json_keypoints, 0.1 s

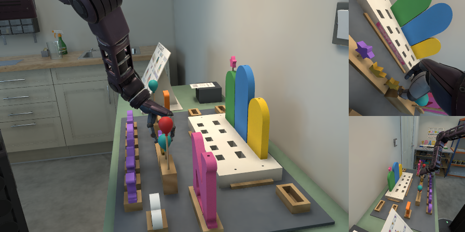R 322 -397 106, -15 -31 -94, 90 -43 0, 16, tips 13 19 104, 13 60 105, 6 36 62, -9 34 56, -18 33 50. Base. Camera -62 -1059 463, 51 79 -36, 83 -56 -6
{"arm": {"points": [339.8, -360.5, 218.4, 305.9, -389.3, 105.5, 338.7, -405.1, 105.5], "thumb": [13.2, 19.0, 104.0], "index": [12.9, 59.6, 105.4], "middle": [5.6, 36.5, 62.4], "ring": [-8.7, 33.7, 55.6], "little": [-18.3, 32.6, 50.0]}, "base": [0.0, 0.0, 0.000]}

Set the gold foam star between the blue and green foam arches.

{"arm": {"points": [339.9, -360.7, 217.0, 305.8, -389.4, 104.1, 338.8, -405.4, 104.2], "thumb": [13.2, 19.1, 104.0], "index": [13.4, 60.2, 105.5], "middle": [5.6, 36.2, 61.8], "ring": [-8.8, 33.9, 55.0], "little": [-18.0, 32.5, 50.1]}}
